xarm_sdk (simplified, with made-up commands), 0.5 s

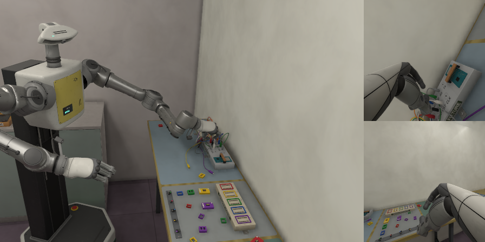R 537 -419 281, 43 60 -67, 90 -22 38, 8, tips 17 33 122, 19 68 124, 7 46 80, -11 44 71. L 806 242 133, 11 55 -83, -94 -22 -27, 8, tips 17 -33 122, 18 -68 124, 7 -47 81, -11 -43 71. Base. Camera 967 -1196 901, -21 88 -42, 97 25 5
right.set_servo_cartesian([537.5, -418.9, 280.6, 150.6, -39.7, 95.8])
right.set_gripper_position(68)
right.move_thumb(16.8, 32.9, 122.0)
right.move_index(18.5, 68.3, 123.9)
right.move_middle(7.1, 46.5, 79.5)
right.move_ring(-11.1, 43.8, 70.9)
left.set_servo_cartesian([805.6, 242.3, 133.1, -162.1, 29.8, -67.8])
left.set_gripper_position(64)
left.move_thumb(16.9, -33.5, 122.1)
left.move_index(18.1, -68.3, 123.5)
left.move_middle(6.6, -46.6, 80.5)
left.move_ring(-10.7, -43.1, 71.3)
base.move(0.0, 0.0, 0.0)

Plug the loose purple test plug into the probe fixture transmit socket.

right.set_servo_cartesian([537.4, -419.3, 280.6, 150.6, -39.6, 95.8])
right.set_gripper_position(65)
right.move_thumb(17.2, 33.1, 122.8)
right.move_middle(7.1, 46.5, 79.7)
right.move_ring(-11.1, 43.9, 70.7)
left.set_servo_cartesian([795.9, 190.6, 133.4, -159.4, 3.6, -48.1])
left.set_gripper_position(73)
left.move_thumb(16.1, -32.7, 122.0)
left.move_index(17.7, -68.9, 123.5)
left.move_middle(6.5, -46.7, 80.7)
left.move_ring(-10.8, -43.0, 71.4)
